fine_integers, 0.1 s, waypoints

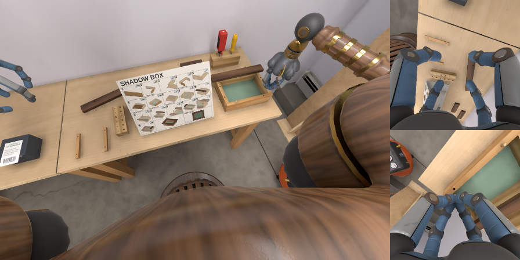R 502 -528 152, 0 1 -100, 100 1 0, 3, tips 0 -11 178, 11 0 178, 1 11 179, -11 0 179. L 595 529 304, 0 0 -100, 46 89 0, 88, tips 0 54 179, 53 0 179, 0 -54 179, -54 0 179. Base. Camera 93 -16 743, 41 -11 -91, -26 -97 0
50198,-52819,15160,-21993,-22299,-117,257,0,-1104,17823,1116,16,17845,72,1113,17857,-1099,-13,17853,59506,52931,30428,7353,30512,20,8795,0,5388,17928,5346,2,17861,20,-5367,17904,-5352,5,17883,0,0,0

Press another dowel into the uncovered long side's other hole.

50264,-53121,13250,-22050,-22350,-81,0,200,-403,17422,37,59,17243,118,-16,17225,-40,-20,17155,59516,52957,30422,7375,30486,-118,8933,0,5387,17933,5421,-37,17931,14,-5362,17910,-5346,-3,17889,-7,-47,0
